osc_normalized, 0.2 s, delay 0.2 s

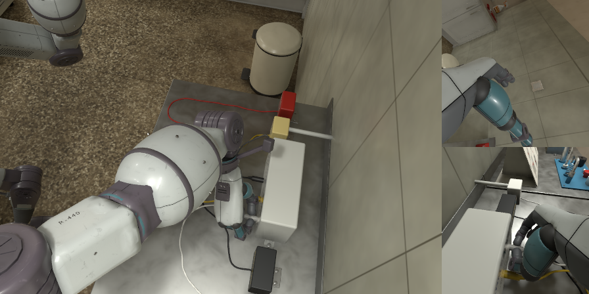R 866 -242 34, 47 -4 -88, -43 -88 -19, 0, tips 24 43 133, 28 69 137, 9 56 79. L 687 302 387, 89 -43 17, -46 -87 19, 119, tips 21 13 152, 30 -130 154, 6 -130 154. Camera 729 -507 823, 10 51 -85, 99 -12 4

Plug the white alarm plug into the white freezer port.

[0.001, 0.000, 0.000, 0.000, 0.000, 0.000, 0.96, 0.000, -0.012, 0.004, 0.000, 0.007, 0.000, 0.000, 0.000, 0.000, 0.001, 0.000, 0.000, 0.000, 0.000, 0.000, -1.00, 0.000, 0.000, 0.000, 0.000, 0.000, 0.000, 0.000, 0.000, 0.000]
